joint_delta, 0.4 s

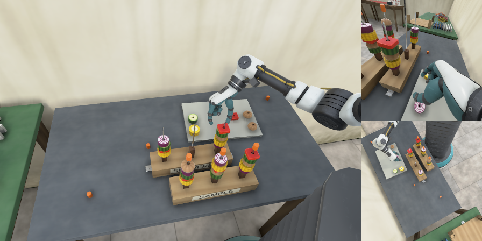R joints 22 33 69 75 -85 -40, 459 -334 102, -25 38 -89, 80 60 3, 33, tips 15 14 124, 15 80 126, 6 43 74, -10 40 66, -21 39 60. Torso joints 450. Base. Camera 327 265 791, 29 -58 -76, -87 -48 4

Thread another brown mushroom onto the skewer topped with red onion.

R389604519604550415499t500500500i500499500m500500500r500500500l501500500
